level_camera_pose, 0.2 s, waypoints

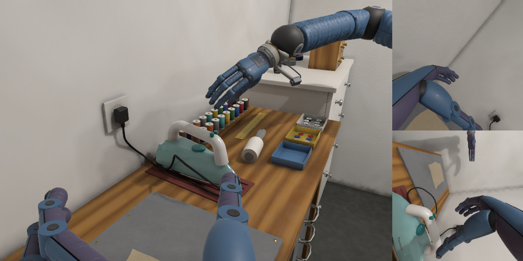R 75 248 762, -64 76 11, -43 -24 -87, 99, tips 15 -14 142, 23 98 142, 6 102 142, -11 104 138. L -36 143 198, -30 7 95, 95 2 30, 116, tips 15 27 139, 23 -111 142, 6 -111 142, -11 -111 137. Camera 1297, 0 40 92, 100 0 0
R519562440436576511457476413099t500500500i500500500m500500500r500500500 L491536299470507595595502530116t500500500i500500500m500500500r500500500

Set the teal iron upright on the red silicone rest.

R519561440436576511456476413102t500497499m500499500r500499500 L491536299470507595595503530116
